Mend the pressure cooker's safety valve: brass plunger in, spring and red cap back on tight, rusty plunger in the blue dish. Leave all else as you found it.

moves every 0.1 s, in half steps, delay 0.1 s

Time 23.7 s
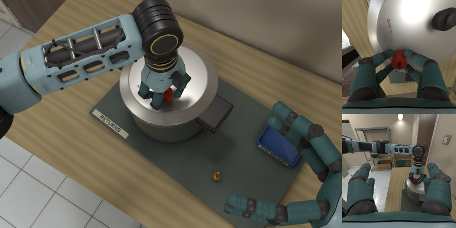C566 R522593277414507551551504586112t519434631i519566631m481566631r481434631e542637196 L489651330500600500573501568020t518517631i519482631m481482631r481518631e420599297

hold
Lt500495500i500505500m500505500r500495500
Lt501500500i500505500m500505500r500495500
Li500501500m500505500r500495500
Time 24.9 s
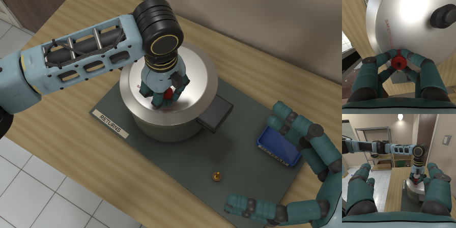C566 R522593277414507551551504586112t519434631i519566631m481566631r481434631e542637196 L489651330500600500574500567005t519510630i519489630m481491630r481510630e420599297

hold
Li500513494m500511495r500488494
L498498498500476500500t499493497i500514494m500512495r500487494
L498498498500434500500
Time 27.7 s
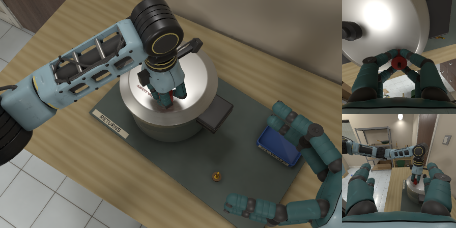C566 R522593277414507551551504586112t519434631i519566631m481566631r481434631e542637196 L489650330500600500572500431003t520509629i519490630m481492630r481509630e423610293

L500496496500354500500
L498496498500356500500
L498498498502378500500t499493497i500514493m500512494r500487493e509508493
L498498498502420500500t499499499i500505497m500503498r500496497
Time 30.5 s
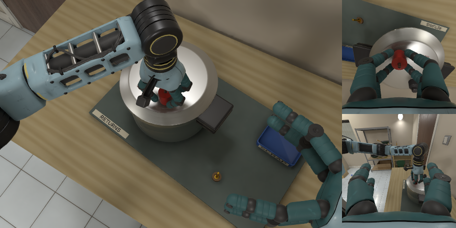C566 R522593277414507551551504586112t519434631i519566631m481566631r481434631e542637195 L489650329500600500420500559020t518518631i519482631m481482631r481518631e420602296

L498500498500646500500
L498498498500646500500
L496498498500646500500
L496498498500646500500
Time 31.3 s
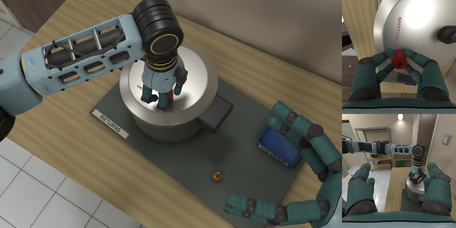C566 R522593277414507551551504586112t519434631i519566631m481566631r481434631e542637195 L489650329500600500563501577020t518518631i519482631m481482631r481518631e420599297

hold
hold
Lt500495500i500505500m500505500r500495500
hold
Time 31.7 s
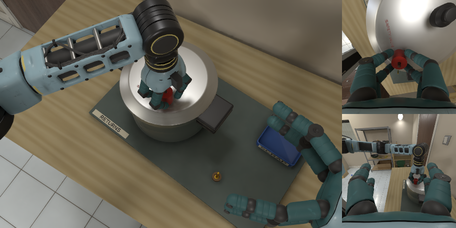C566 R522593277414507551551504586112t519434631i519566631m481566631r481434631e542637195 L489650329500600500575501566018t518517631i519483631m481483631r481517631e420599297

Lt500495500i500505500m500505500r500495500
Lt500500499i500506500m500505500r500495500
Lt500501500i500501500m500505500r500495500
Lm500505500r500495500
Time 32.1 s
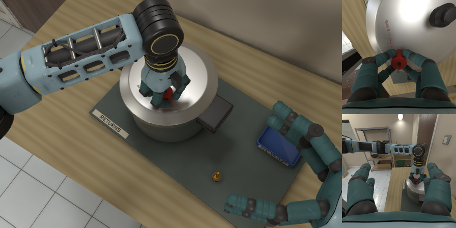C566 R522593277414507551551504586112t519434631i519566631m481566631r481434631e542637195 L489650329500600500575501566013t518516631i519487632m481489631r481512631e420599297

L498498498i500499499m500506500r500500499
Lm500506499r500500499
Lt500495498i500508497m500507497r500492497
Lt500490496i500515494m500512493r500485494
Lt500487495i500520492m500517491r500480491
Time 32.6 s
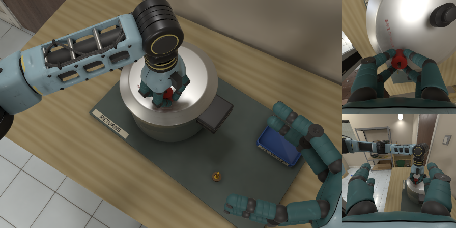C566 R522593277414507551551504586112t519434631i519566631m481566631r481434631e542637195 L489650329500600500575501566011t518515631i519487631m481492632r481510631e420599297

Lm500517491
Lt500494498i500512495m500511494r500488495
hold
hold
L498496498500454498500
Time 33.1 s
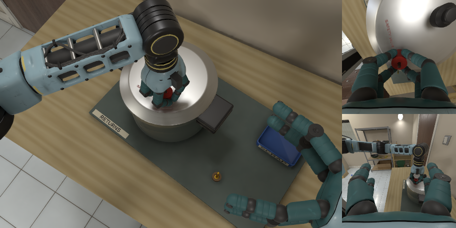C566 R522593277414507551551504586112t519434631i519566631m481566631r481434631e542637195 L489650329499600500575501566007t519512630i519489631m481493631r481509631e420599297

L498496500502408498500
L498496500500374500500
L496496498500360500500t499494497i500514494m500513494r500486494e506502499
L496498498500356500500t499492497i500516493m500515493r500485493
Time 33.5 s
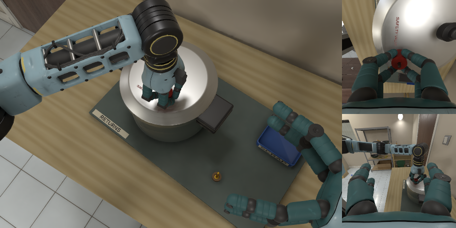C566 R522593277414507551551504586112t519434631i519566631m481566631r481434631e542637195 L489650329500600500536500593006t519512630i519489631m481492631r481508631e420600296

L496498498500354500500t499491496i500518492m500517491r500483491
L496496498500354500500i500517492
L496496498500354500500
L496496498500354500500
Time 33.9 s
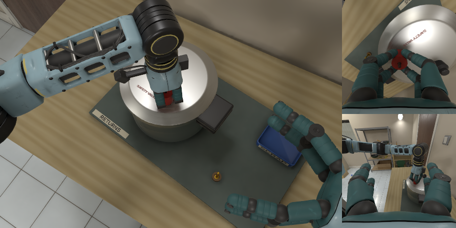C566 R522594277414507551551504586112t519434631i519566631m481566631r481434631e542637195 L489650330500600500456500590005t519512630i519490630m481493630r481508631e420601296

L496496498500354500500e508506497
L494496495500354500500
L494496495500354500500
L496496496500354500500
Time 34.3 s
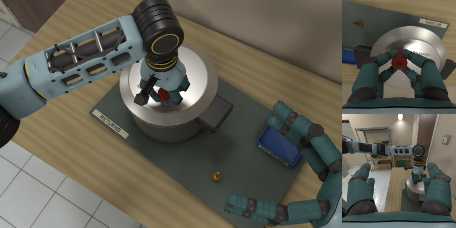C566 R522594277414507551551504586112t519434631i519566631m481566631r481434631e542637195 L489650330500600500404500529005t519512630i519490630m481493630r481508631e420603296

L496496496500354500500
L496496496500354500500e507506495
L497496494500354500500
L497496494500354500500
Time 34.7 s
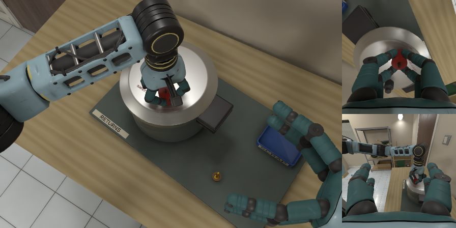C566 R522593277414507551551504586112t519434631i519566631m481566631r481434631e542637195 L489650330500600500414500449005t519511630i519490631m481493630r481508630e421605295

L497496494500354500500
L499496494502356500500
L499496494502356500500
L499496494500354500500e509506495
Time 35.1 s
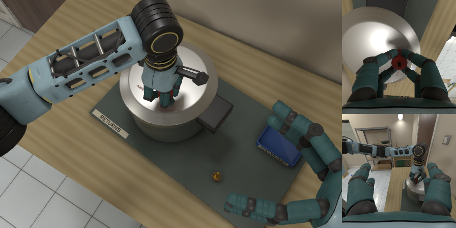C566 R522594277414507551551504586112t519434631i519566631m481566631r481434631e542637195 L489650330500600500478500402005t519511630i519490631m481493630r481508630e422607294

L498496496500354498500
L498496496500354498500
L500496496500354500500
L500496496500354500500
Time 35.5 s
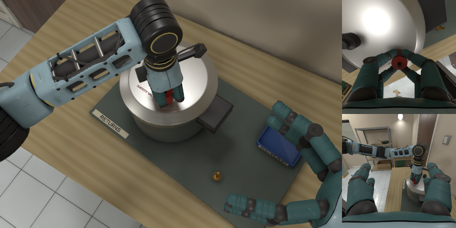C566 R522593277414507551551504586112t519434631i519566631m481566631r481434631e542637195 L489650330500600500557500418005t519511630i519490630m481493630r481508630e422609293

L500496496500354500500
L500496496502354500500
L500496498500362500500t500493498i500513495m500513494r500487494e513508491
L500496498500398500500t500498499i500504498m500504498r500496498
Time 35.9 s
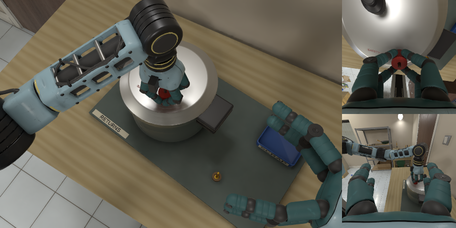C566 R522593277414507551551504586112t519434631i519566631m481566631r481434631e542637195 L489650329500600500599500485005t519511630i519490631m481493630r481508630e424612291

L498496498500440500500t500501500i500499500m500499500r500501500
Lt500503500i500497500m500497500r500503500
L498498498500498500500t500505500i500496500m500496500r500504500
L498498498500544500500
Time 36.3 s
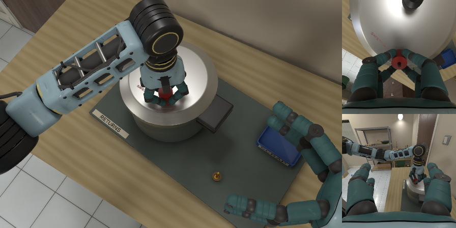C566 R522593277414507551551504586112t519434631i519566631m481566631r481434631e542637195 L489650329500600500598500521010t519514630i519487631m481490631r481510631e424612291

L498498498500590500500r500503500
L498498498500624500500t500498500m500498500
L498498498500638500500
L498500500500644500500i500500499m500499499
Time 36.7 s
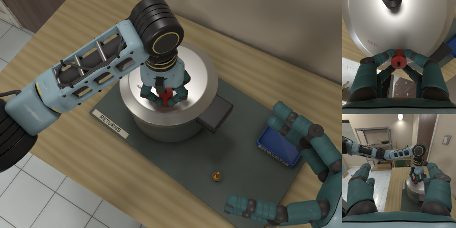C566 R522593277414507551551504586112t519434631i519566631m481566631r481434631e542637195 L489650329500600500596500473016t519516630i519484631m481487631r481514631e424610292

L496500500500646500500e491478511
L496498500500646500500
L496498498500646498500m500501500
L498498498500646500500
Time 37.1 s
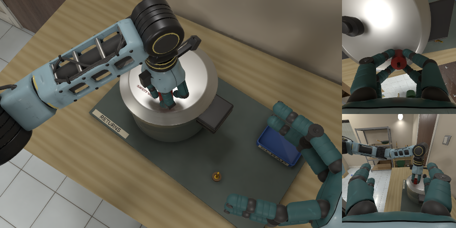C566 R522594277414507551551504586112t519434631i519566631m481566631r481434631e542637196 L489650329499600500546500411014t519514630i519484630m481486630r481514631e422608294

L498500498500646500500
L498498498500646500500
L498498498498646500500
L498498498498646500500
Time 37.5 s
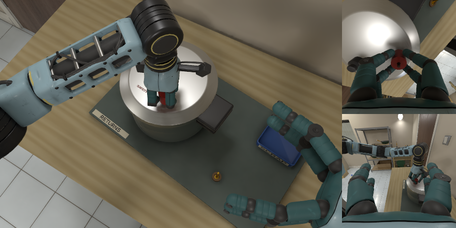C566 R522593277414507551551504586112t519434631i519566631m481566631r481434631e542637196 L489650329500600500466500406014t519514630i519484630m481487630r481514631e421606295

L498498498500646500500
L500498498500646500500e500482504
L498498496500646500500
L498498496500646500500
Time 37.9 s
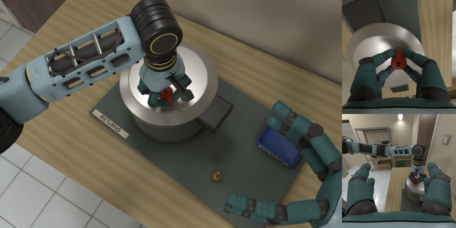C566 R522593277414507551551504586112t519434631i519566631m481566631r481434631e542637196 L489650330500600500408500461014t519514630i519484630m481487630r481514631e421604295

L498498496500646500500
L498498496500646500500
L498498496500646500500
L498498498500646500500
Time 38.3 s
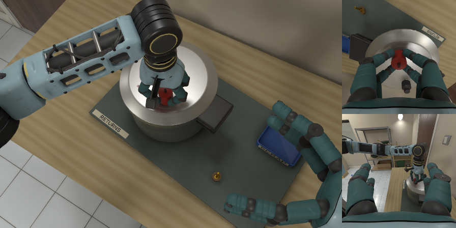C566 R522594277414507551551504586112t519434631i519566631m481566631r481434631e542637195 L489650330500600500409500541014t519514630i519484630m481487630r481514631e420602296

L498498498500646500500e504484502
L496498498500646500500
L496498498502646500500
L496500498502646500500r500499499
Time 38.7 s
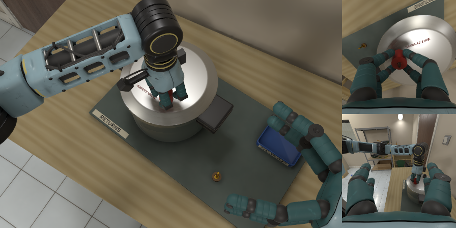C566 R522593277414507551551504586112t519434631i519566631m481566631r481434631e542637195 L489650329500600500468500595014t519514630i519484630m481487630r481514631e420600296

L498498498500646500500m500499500
L498498498500646500500
L498498498500638500500r500499500
L498498498500600500500
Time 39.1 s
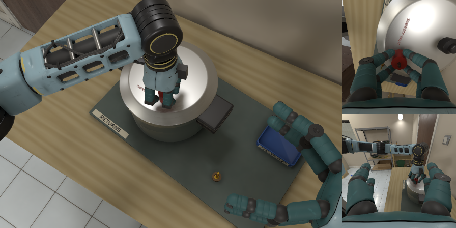C566 R522593277414507551551504586112t519434631i519566631m481566631r481434631e542637195 L489650329500600500548500588014t519514630i519484630m481487630r481514630e420599297

L498498498500556500500
Lm500501500
Lt499498501i500503501m500504501r500496501
hold
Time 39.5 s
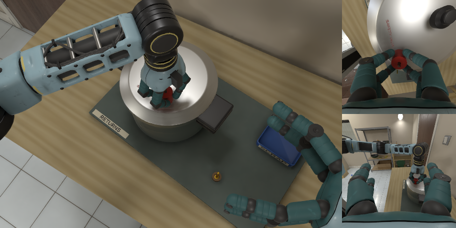C566 R522593277414507551551504586112t519434631i519566631m481566631r481434631e542637195 L489650329500600500574500567014t519514630i519484630m481487631r481514631e420599297

Lt499502500i500503500m500498500r500496500
Lt500503500i500505500r500501499
Lt500499500i500501500m500503499r500497499
L496500498t500494499i500507497m500511497r500491497
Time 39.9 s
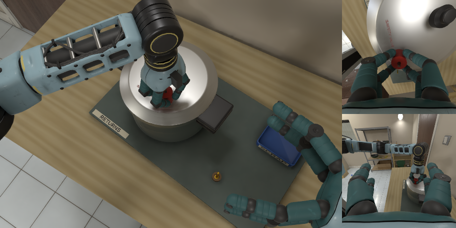C566 R522593277414507551551504586112t519434631i519566631m481566631r481434631e542637195 L489650329500600500574500567013t518516631i519487631m481486631r481512631e420599297

Lt500490497i500512494m500516494r500485494
Lt500492497i500511495m500511496r500487495
Lt500492497i500511495m500510496r500487494
hold
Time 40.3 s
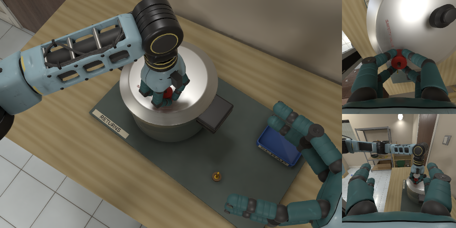C566 R522594277414507551551504586112t519434631i519566631m481566631r481434631e542637195 L489650329500600500574500567008t519512630i519488630m481491630r481510631e420599297

Lm500511495
hold
hold
L496498498500454500500e504494500
L496498498500410500500
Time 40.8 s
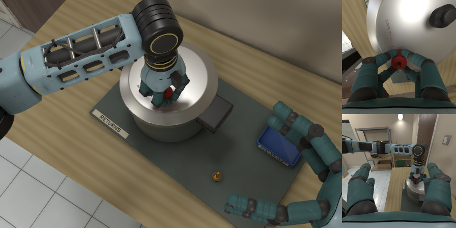C566 R522593277414507551551504586112t519434631i519566631m481566631r481434631e542637195 L489650329500600500574500568006t519511630i519489630m481492630r481509631e420599297

L496498498502374500500
L496498498502360500500t499493497i500512495m500512494r500486494
L496498498500356500500t499492496i500513494m500514493r500485492
L496498498500354500500t499491496i500515493m500515492r500483492
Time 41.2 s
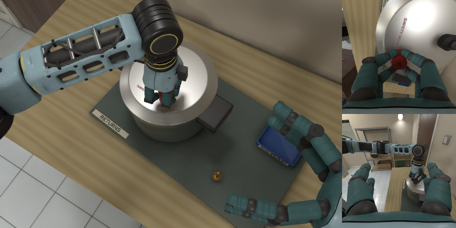C566 R522594277414507551551504586112t519434631i519566631m481566631r481434631e542637195 L489650329500600500515500599005t519511630i519490630m481492630r481509631e419600297

L496498498500354500500
L496496498500354500500e506504497
L496496498500354500500m500515493
L496496498500354500500
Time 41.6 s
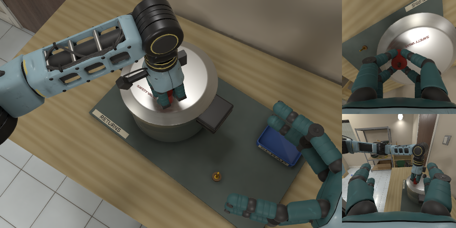C566 R522594277414507551551504586112t519434631i519566631m481566631r481434631e542637195 L489650330500600500438500578004t519511630i519490630m481492630r481509630e420601296

L496498496500354500500
L496498496500354500500
L496498496500354498500
L496498496500356498500e508506499
